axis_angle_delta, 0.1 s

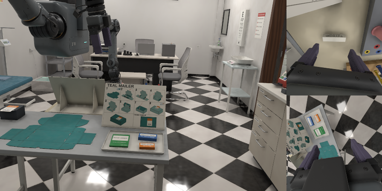R 374 -359 581, 12 19 -97, 2 -98 -19, 94. L 142 528 84, 23 0 -97, 17 99 4, 85. Base. Camera 755 -1279 681, -22 93 -28, 97 24 4

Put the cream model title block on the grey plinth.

right position: 0.0 0.0 0.0
left position: 0.1 0.0 -0.7; rotation: -0.26 -0.20 0.95 7.8; gripper: 9.4
base: 0.0 0.0 0.0
